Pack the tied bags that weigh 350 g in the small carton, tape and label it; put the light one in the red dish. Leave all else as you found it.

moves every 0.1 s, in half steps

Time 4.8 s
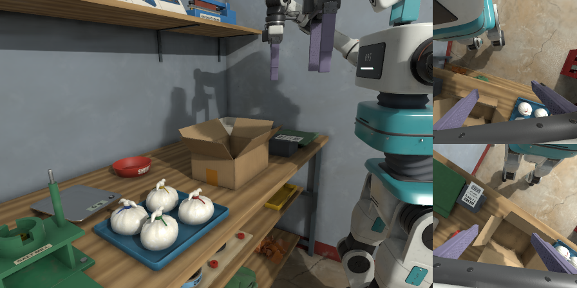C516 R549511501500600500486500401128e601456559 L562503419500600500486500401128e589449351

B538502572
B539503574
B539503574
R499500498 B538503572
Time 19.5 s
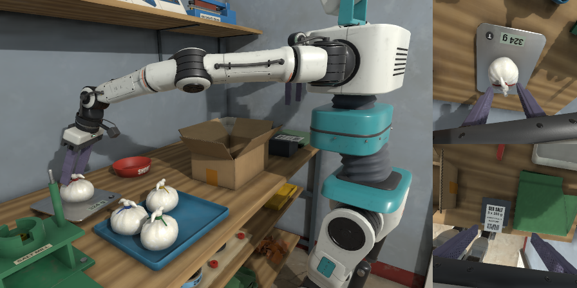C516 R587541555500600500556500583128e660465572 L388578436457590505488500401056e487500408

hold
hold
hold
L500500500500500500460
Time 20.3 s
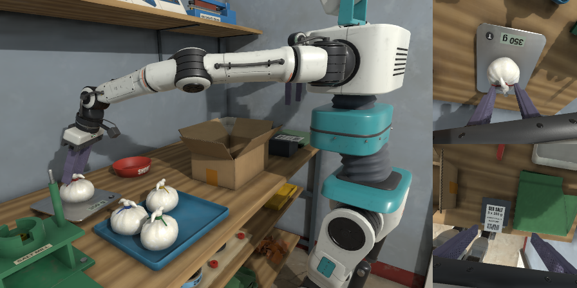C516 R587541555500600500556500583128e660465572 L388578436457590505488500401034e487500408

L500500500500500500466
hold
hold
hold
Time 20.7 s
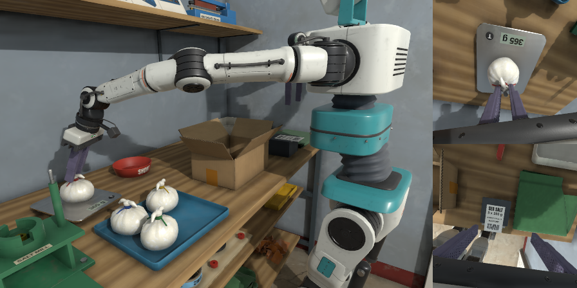C516 R587541555500600500556500583128e660465572 L388578436457590505488500401019e487500408

hold
hold
hold
L500492500
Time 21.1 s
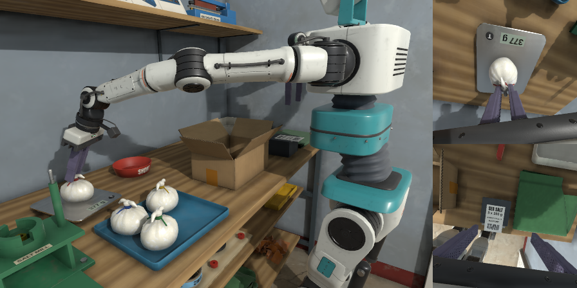C516 R587541555500600500556500583128e660465572 L388578436457590505488500401017e486500408

L500478500500502500500
L508456505500510500500
L529438515500520500500e509452448
L554434525501528502500e515442424
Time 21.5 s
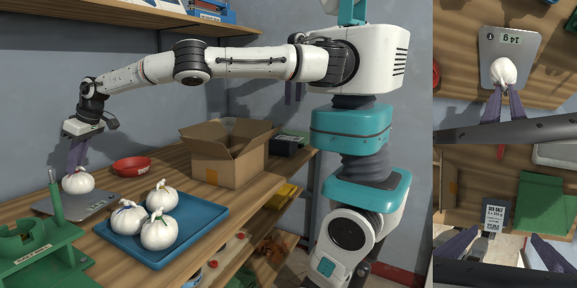C516 R587541555500600500556500583128e660465572 L391570437457590508480499402017e487494402

L574442533502532499500e520466416
L582448538501534497500
L585450541502534499500
L588450542500534500500
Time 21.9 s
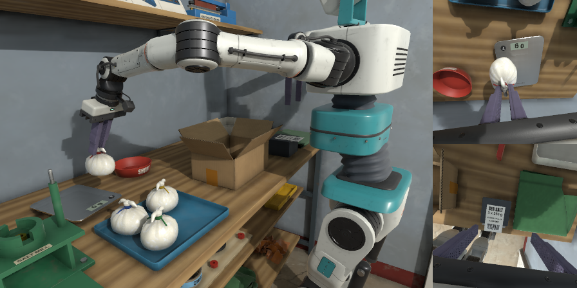C516 R587541555500600500556500583128e660465572 L408558445460590519456500410017e493489385

L588448542500534500500
L588448542501536497500
L588450542501536497500
L588450542500534500500
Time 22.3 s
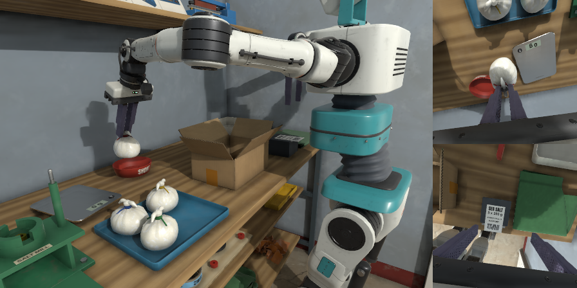C516 R587541555500600500556500583128e660465572 L427547454467590529434500425017e497488376

L589450540500534500500e511492483
L589450540500534500500e508490488
L590454542502536499500e506490493
L592462543501536497500
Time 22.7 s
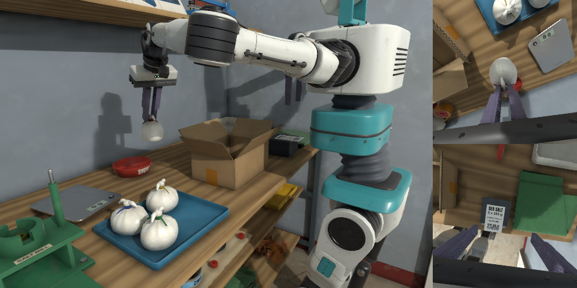C516 R587541555500600500556500583128e660465572 L447537463475590536417500444017e499487373

L594472542499534498500
L595480544500532500500
L595490544500532500500
L594502542500532500500
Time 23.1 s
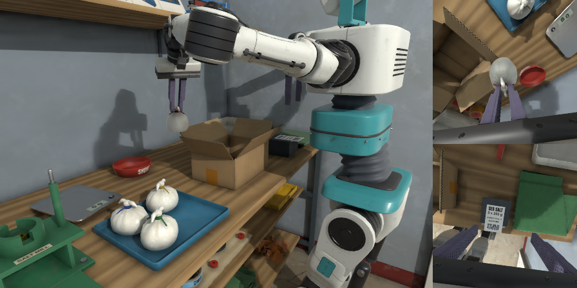C516 R587541555500600500556500583128e660465572 L465533472484590541407499464017e498485374

L590510542502530499500
L589518540501530497500e494486517
L590522542499532498500
L592524541500534500500
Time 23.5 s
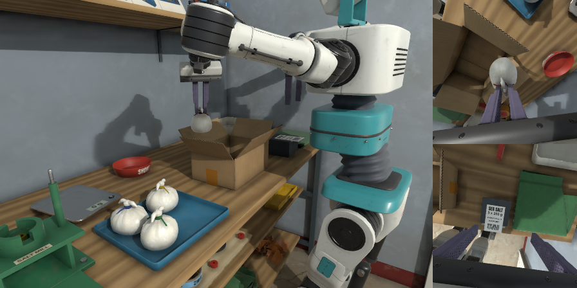C516 R587541555500600500556500583128e660465572 L488537482495590543401500490017e497483378

L594526542500534500500
L594526542500534500500
L595526539499534498500e484482549
L594526540501534497500
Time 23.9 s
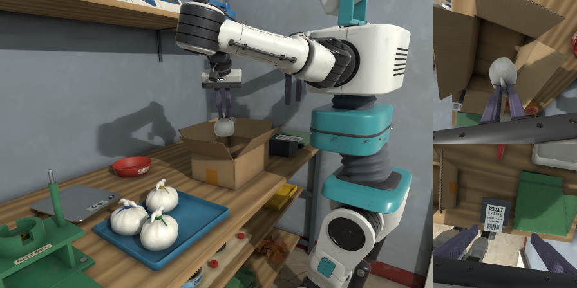C516 R587541555500600500556500583128e660465572 L509543492507590543401500516017e493480389

L594526540502534499500
L586536537500534500500
L573552531500536500500
L551570522500534500500e487522558
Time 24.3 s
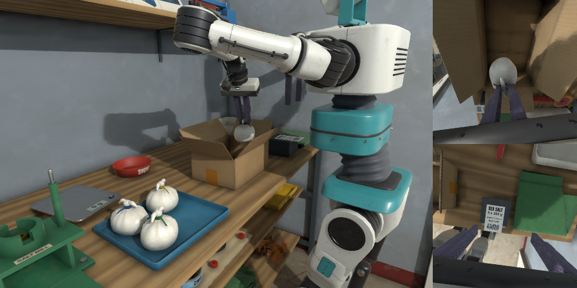C516 R587541555500600500556500583128e660465572 L528552500518590539409500542017e489480404

L528588511500532500500e488534543
L510592503502528499500e491544529
L500584500500522500500e492540520
L497568499500514500500e496532518
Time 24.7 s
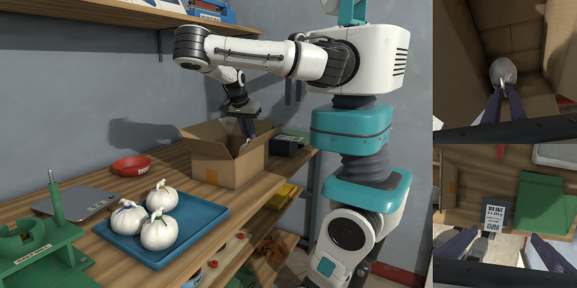C516 R587541555500600500556500583128e660465572 L532572502527590535421500561017e487489412

L497554499
L497538499500500500532
hold
hold
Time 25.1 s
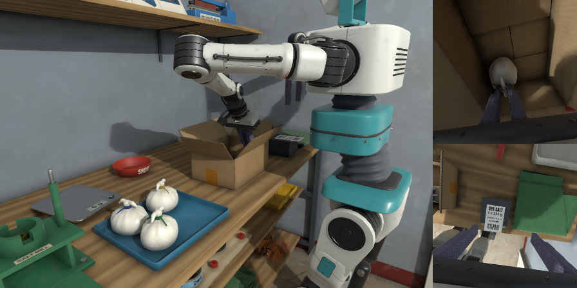C516 R587541555500600500556500583128e660465572 L532580502528590534422500563017e487493414

L499500498
hold
hold
hold
hold
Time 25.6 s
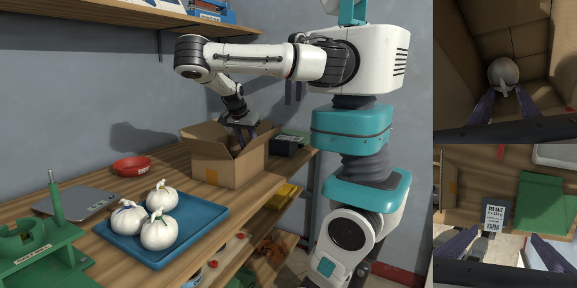C516 R587541555500600500556500583128e660465572 L532580501528590534422500563049e487493413

L498458501
L495418498500498500500
L478420476500494500500
L457440452498492501500e510478424
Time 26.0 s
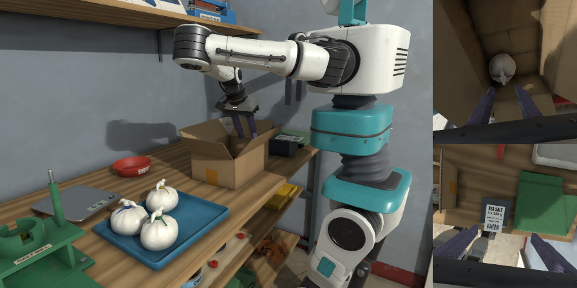C516 R587541555500600500556500583128e660465572 L528566498526590535420500560049e487488407

L442454440500492500500e516490411
L438462435500492500500e521502407
L437466432500492500500
L435468432497492499500
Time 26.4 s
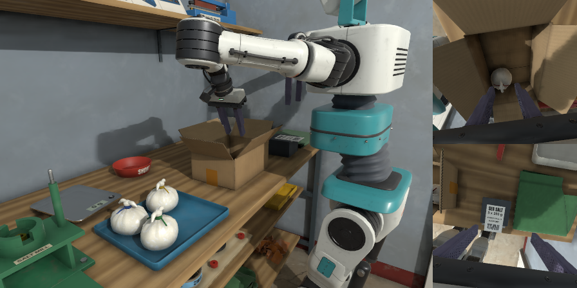C516 R587541555500600500556500583128e660465572 L515557483524590537416499555049e492488386

L435468432497492499500
L435468434498492501500
L433468433498492501500
L433470433498492501500
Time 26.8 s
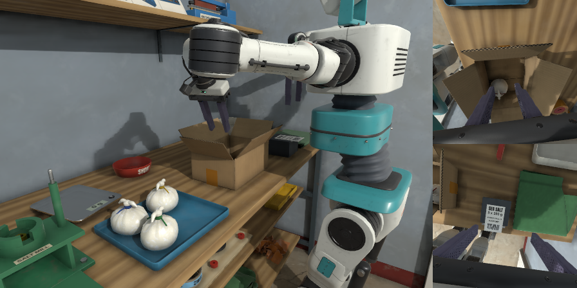C516 R587541555500600500556500583128e660465572 L500549469522590539413500550049e500492370

L433476433500490500500
L431482429498490501500
L431490429497492499500
L431500429498492501500
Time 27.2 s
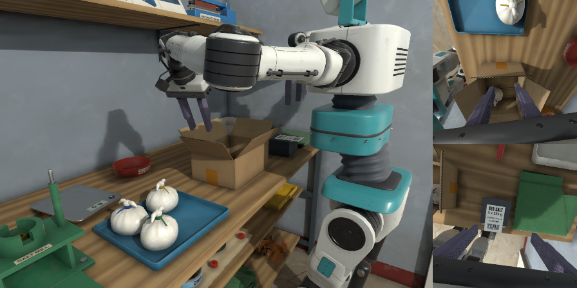C516 R587541555500600500556500583128e660465572 L487546455520590540410500544049e507497361

L433514429498492501500
L435524428498492501503
L438532429498492501500
L442538430500492500505
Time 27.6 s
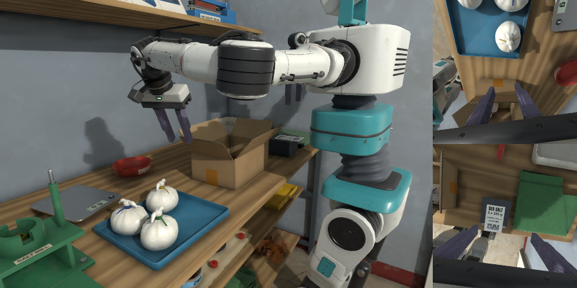C516 R587541555500600500556500583128e660465572 L471551437517590541408500538049e511500357

L444542429500490500500e517514487
L444542429498490501508e512512493
L445540431499492503500e508508497
L449538436499492503500e502504499
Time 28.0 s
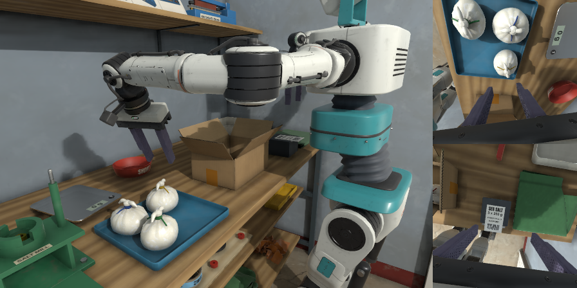C516 R587541555500600500556500583128e660465572 L459561421514590542405500532057e514502354

L468526460
L489508487
L500500500
hold
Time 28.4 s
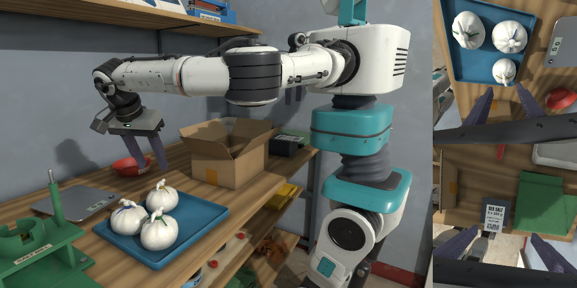C516 R587541555500600500556500583128e660465572 L457563418513590542405500531057e514502354

hold
hold
L504528518500498500500
L509556535
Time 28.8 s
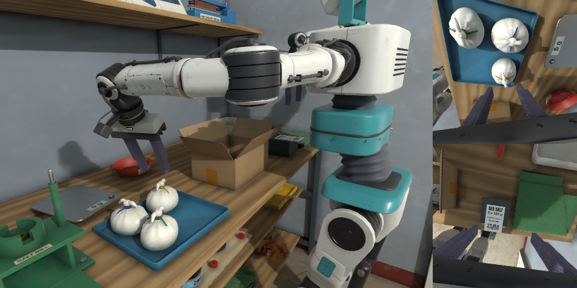C516 R587541555500600500556500583128e660465572 L457567420513590542405500530057e514502355

L511562534500498500500
L508552527
L506546521
L507542519
